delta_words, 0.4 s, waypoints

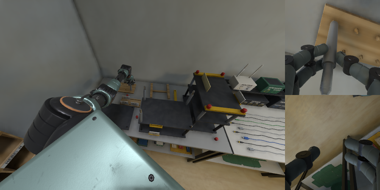R 344 730 -138, 17 98 -2, -61 13 78, 36, tips 0 -27 145, 12 26 147, -12 26 147. L -124 686 725, 1 94 34, -99 5 -11, 8, tips 0 12 144, 12 -14 145, -12 -13 145. Base. Head 40 50. Camera 1613, 0 77 64, 100 0 0

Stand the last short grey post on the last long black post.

R right 0 tipaway 0 open 1t500500500i500500500m500500500 L right 32 up 60 near 15 tipnear 1 cw 5 close 8t500479489i500518492m500517492 B500500500
